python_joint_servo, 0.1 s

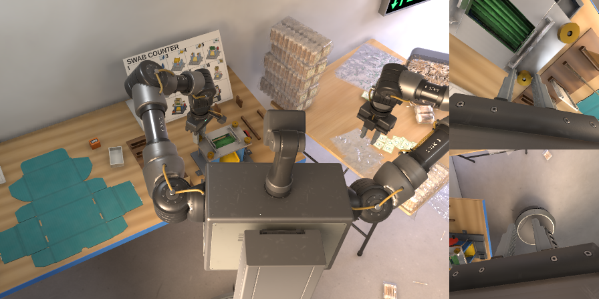R joints 140 53 -127 127 -77 25 22, 410 -370 311, 0 0 -100, -70 -71 0, 29. L joints 105 17 -128 90 -57 14 -142, 566 185 126, 0 0 -100, -82 58 0, 29. Torso joints 740. Base. Camera -680 213 1557, 64 -6 -77, -4 -100 5
right.servo_j([2.437, 0.918, -2.216, 2.211, -1.351, 0.438, 0.385])
right.gripper.move(0.029)
left.servo_j([1.838, 0.295, -2.229, 1.577, -0.991, 0.250, -2.485])
left.gripper.move(0.029)
torso.move(0.740)
base.move(0.000, 0.000, 0.000)

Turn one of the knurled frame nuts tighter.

left.servo_j([1.838, 0.295, -2.229, 1.578, -0.991, 0.250, -2.484])
left.gripper.move(0.039)
